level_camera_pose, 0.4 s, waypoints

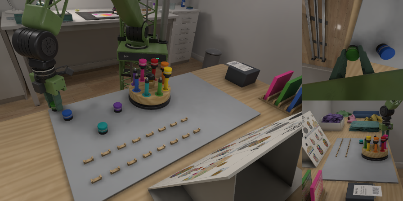R -331 431 538, 0 100 0, 90 0 -44, 30. Base. Camera 442, 3 57 82, 100 -6 0
R417608385500600500590500456030 B500500500

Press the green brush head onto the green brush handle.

R419602385500600500589500455001
